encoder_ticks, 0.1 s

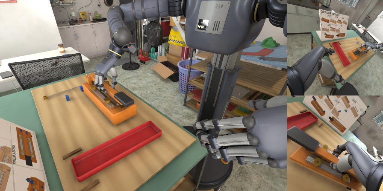R joints 78 51 -95 117 41 -70 77, 529 -181 114, 0 0 -100, 100 -1 0, 24, tips 15 27 124, 24 66 125, 6 66 125, -10 40 66, -21 39 59. L joints 34 50 -7 87 101 -89 20, 517 297 256, -36 -74 -57, -93 31 18, 96, tips 15 12 123, 21 -106 124, 4 -106 125, -13 -107 122, -28 -104 102. Torso joints 729. Base. Camera 766 371 441, -51 -67 -54, -78 63 -3
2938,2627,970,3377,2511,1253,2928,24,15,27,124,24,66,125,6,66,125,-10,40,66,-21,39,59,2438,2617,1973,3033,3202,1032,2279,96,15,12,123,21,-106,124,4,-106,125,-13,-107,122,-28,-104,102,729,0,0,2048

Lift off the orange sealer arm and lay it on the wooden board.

2938,2627,970,3378,2510,1253,2928,7,17,45,119,23,56,122,6,56,122,-10,40,64,-21,39,57,2438,2617,1974,3034,3202,1032,2279,96,15,12,123,21,-106,124,4,-106,125,-13,-107,122,-28,-104,102,729,0,0,2048
